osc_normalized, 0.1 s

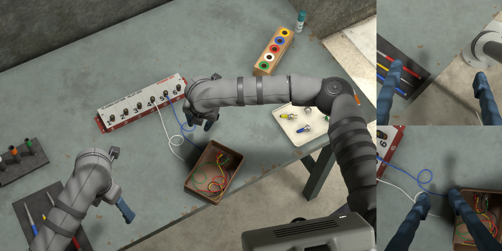R 621 -99 114, 18 -7 -98, -69 -72 -8, 33. L 471 255 189, 2 -3 -100, -84 -55 0, 124. Camera -113 305 1624, 43 -21 -88, -45 -89 0

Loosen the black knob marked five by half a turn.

[0.145, 0.028, -0.004, -0.040, -0.042, 0.056, 0.47, 0.000, 0.000, 0.000, 0.000, 0.000, 0.000, -1.00]
